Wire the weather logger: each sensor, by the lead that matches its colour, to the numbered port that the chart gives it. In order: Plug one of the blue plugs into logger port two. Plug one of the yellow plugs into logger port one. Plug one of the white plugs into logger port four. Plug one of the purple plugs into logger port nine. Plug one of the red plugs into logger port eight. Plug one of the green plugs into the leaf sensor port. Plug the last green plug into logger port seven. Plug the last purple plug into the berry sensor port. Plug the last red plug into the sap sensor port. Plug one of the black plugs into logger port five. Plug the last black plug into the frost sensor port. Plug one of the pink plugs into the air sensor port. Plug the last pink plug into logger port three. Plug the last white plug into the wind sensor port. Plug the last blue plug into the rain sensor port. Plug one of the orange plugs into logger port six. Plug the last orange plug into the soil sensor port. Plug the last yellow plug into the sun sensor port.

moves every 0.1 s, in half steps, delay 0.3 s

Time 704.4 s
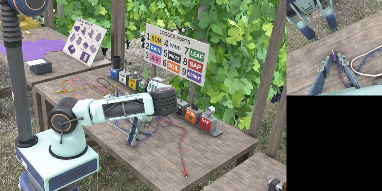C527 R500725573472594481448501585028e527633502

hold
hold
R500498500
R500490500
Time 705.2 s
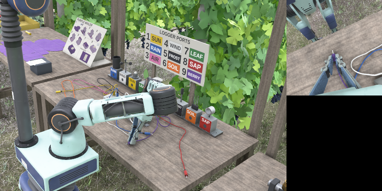C527 R500724573472594482448501586011e527633502

R512418532476554494500
R516414546471564491500
R518418556470570489500
R523426568471572485500e472458571
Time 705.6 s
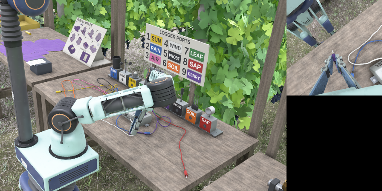C527 R501710577469593478471512595011e525626505

R528432575473574479500e470464577
R528444578474572475500e465468576
R530452585478572473500e464476580
R533462593482574469500e463484582
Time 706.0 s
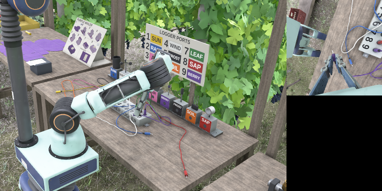C527 R505693590466591476524533591011e519615519

R534474594487574467500
R536488595492572466500
R537502597498574466500
R537518597502574464500
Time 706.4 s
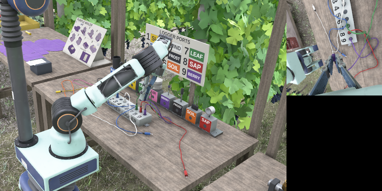C527 R512682609473594479575535557011e511610537

R536532593508574464500
R533548587515572465500e482508532
R532562579521570467500
R530576572529570470500
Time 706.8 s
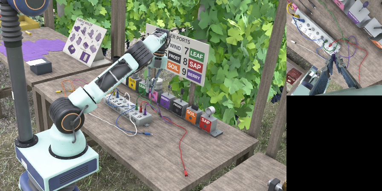C527 R519683630487599488599513506011e503611553

R527584561535568472500
R523584547535560478500
R519584536531548482500
R517572526525534487500
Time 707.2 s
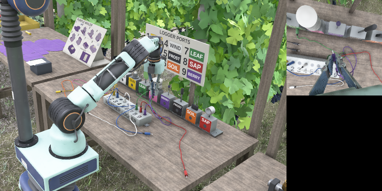C527 R526697647509599506588495454011e499612559

R517554517518522492500e499512510
R515536513511512496500
R510524506
hold
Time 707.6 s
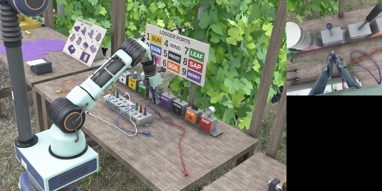C527 R529713655525595521568498427011e496611562

R500502500
hold
hold
hold
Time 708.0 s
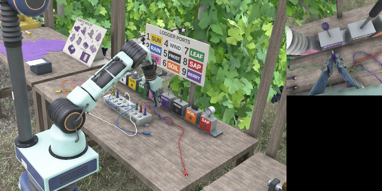C527 R531717656526594523565500424011e497614563

R504500498499500502500
R510502498497502503500
R516502500497502503500
R517502505
R517500507499502502500
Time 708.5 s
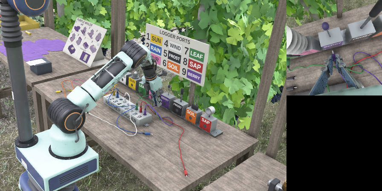C527 R532717656526594522566500424011e497614563

R516500512500502500500
R517500515501500498500
R519498514503500497500
R522496517504500495500
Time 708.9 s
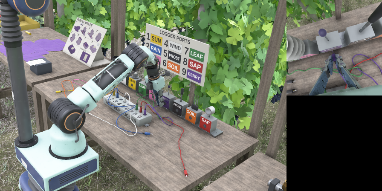C527 R535717657525595520564500424011e498618564

R527494518505500494500
R525492517505500494500
R528492519507500492500
hold
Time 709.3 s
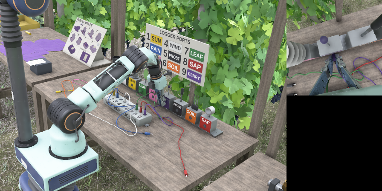C527 R538717659525595521564500423011e499621566

hold
R515492510504500495500
R509494505503500497500
R507496504
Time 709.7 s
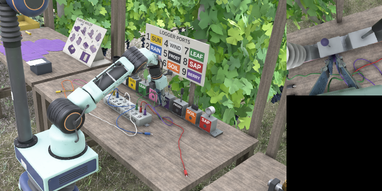C527 R539717660525595521565499424012e499622566

hold
hold
R502498501501500498500
R497500497500500500500
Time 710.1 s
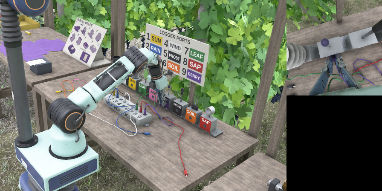C527 R539718660525594521565499424011e499621566

R495500496
R495500496497500500511
hold
R497500497500500500500
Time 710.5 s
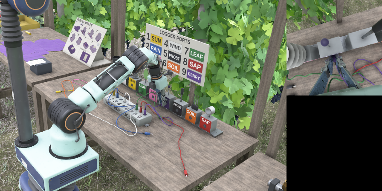C527 R539718660525594521565500424011e499621566

R500500500
hold
R497492500
R495482496
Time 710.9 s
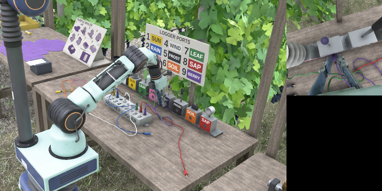C527 R538718660526594521565499424022e498620566

R495466490500504500500
R495452485499508502500
R496442468497518503500
R501440448497528503500e492452469
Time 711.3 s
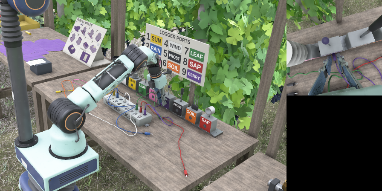C527 R537715659526594521565499424022e498619565

R509450426496538505500e493450462
R515466407495548506505e492450461
R517482393495552503500e492452458
R519494384495554503500
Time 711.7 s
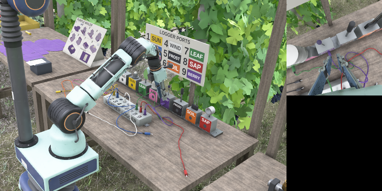C527 R537703650527595515551499414022e496610560

R523498377495556503500
R522500378495556503500
R521500380496556502500
R522500378497556500500
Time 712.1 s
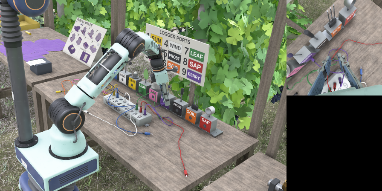C527 R541699626528596501514497401027e494599551

R522500378497556500500e495474461
R521500380496556499500e498480463
R522500378496556499500e496480465
R519498381496554499500e495482469
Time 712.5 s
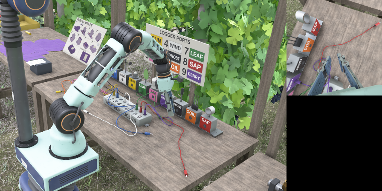C527 R546699599525596489472496404027e491590541

R521498380495556496500e495486469
R521500380495556496500
R519500381497554497500
R519502381497556495500
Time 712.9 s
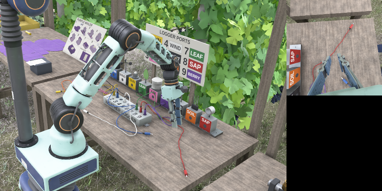C527 R551699573519595477435495425027e490586533

R518512388497554495500
R518524401497552495500
R514534417497546495500
R510536437497538495500
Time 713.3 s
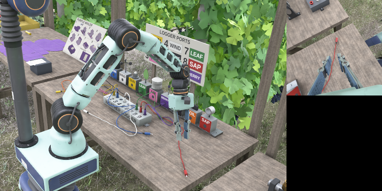C527 R555699547511595469409497458027e489583527

R506530463498526496500e524516494
R504526480498516499500
R502514491498506499500
R500504497498502499500
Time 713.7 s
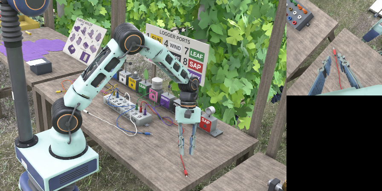C527 R558706530503594465400500490027e494586524

hold
hold
R501508498
R500520494
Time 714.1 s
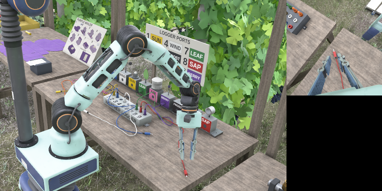C527 R559709528502594465400500495027e496588524

R499536489502498501500
R501546487
R499548486
R501544490501498498500
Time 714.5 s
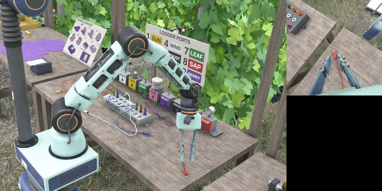C527 R559712528502594465400500495027e497588524

R500536494
R501524498
R500514500
R500508500500500500472
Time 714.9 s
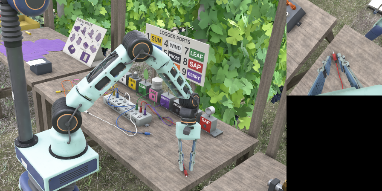C527 R559722525502594466400500494027e501592525

hold
hold
hold
hold
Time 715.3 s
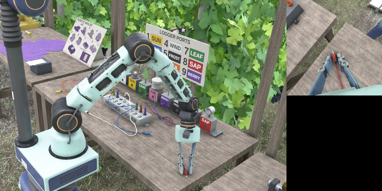C527 R559725525502594466400500493020e503594526

hold
hold
R502492501
R500480503500496500500
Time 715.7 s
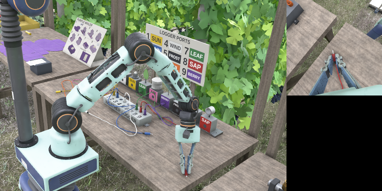C527 R559725525502594466400500493011e503594526

R502460510503486503500e482478481
R507444519505474504500e476472473
R512430535506458508500
R516422554508442509500
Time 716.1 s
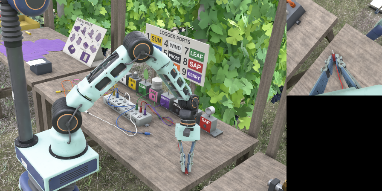C527 R559722525503594466400500491011e502593525

R522424572511430509500
R525434583511424509500
R529448595509420508500
R531460601507420504500
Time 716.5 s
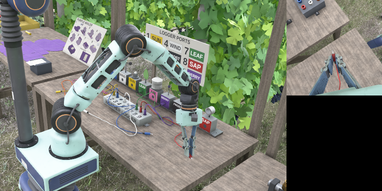C527 R562706535509596474411496455011e495586520

R530474606507420501500e520514496
R530486611508418499500e530522497
R530504609508418497500e534530503
R528520610507418492500e539536507
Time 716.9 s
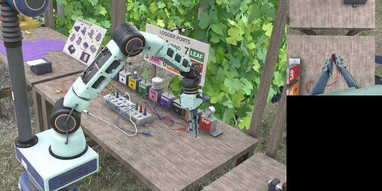C527 R568695556517598487452497412011e494585518

R525536602506420490500e542542507
R524552593506422487500e544548504
R522566578508430485500
R518572564506440487500
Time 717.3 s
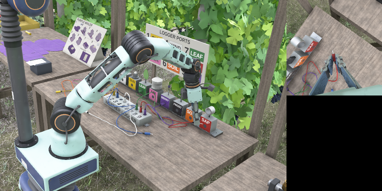C527 R574697581522597504513501401011e502592519

R517562544504458490500
R513552530502472491500
R510536516502486494500
R506520508
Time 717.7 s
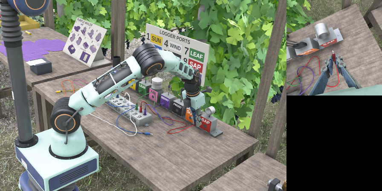C527 R578710597525595520558502419011e512603521

R503508503500500500500
hold
hold
hold
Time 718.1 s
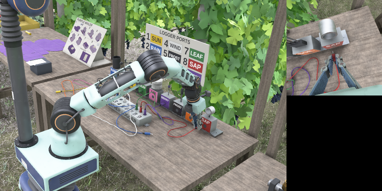C527 R581717600526594523566500425011e515609522

R504500498
R510500498499500502500
R513502498499498502500
R516502500499498502500
R516500503
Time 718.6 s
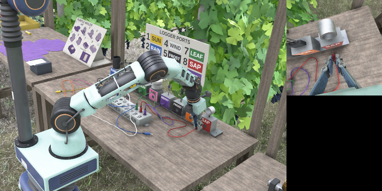C527 R581717600526594523566500425011e516610523

R515498508
R512498511
R515498513501500498500
R517498515503500497500
